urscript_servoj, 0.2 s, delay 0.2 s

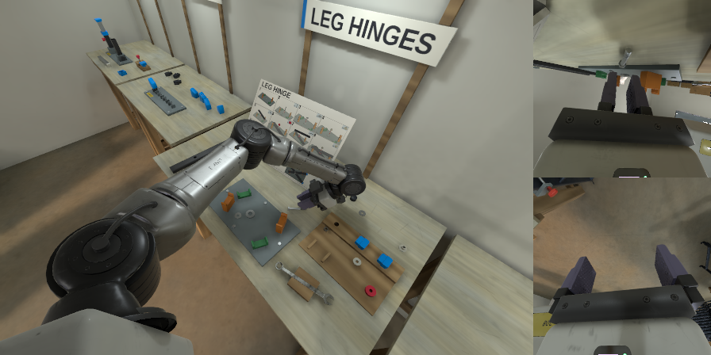R joints -33 95 47 141 103 -95 55, 299 -359 257, 0 0 -100, 0 -100 0, 94. L joints 75 47 -100 76 91 -115 8, 461 414 41, -69 29 -67, -39 -92 0, 19. Torso joints 261. Base. Head 68 49. Camera 189 72 648, 25 61 -75, 93 -37 0
servoj([-0.5745, 1.6552, 0.8140, 2.4599, 1.8013, -1.6636, 0.9540]) # right
rq_move(0) # right
servoj([1.3100, 0.8281, -1.7385, 1.3247, 1.5926, -2.0138, 0.1360]) # left
rq_move(204) # left
set_torso([0.261])
set_base([0.000, 0.000, 0.0000])
set_head([1.1874, 0.8548])

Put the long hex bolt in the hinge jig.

servoj([-0.5734, 1.6566, 0.8151, 2.4597, 1.8037, -1.6639, 0.9548]) # right
servoj([1.3357, 0.7891, -1.8702, 1.2713, 1.6377, -1.9131, 0.1100]) # left
set_base([0.000, 0.000, -0.0003])
set_head([1.1850, 0.8551])
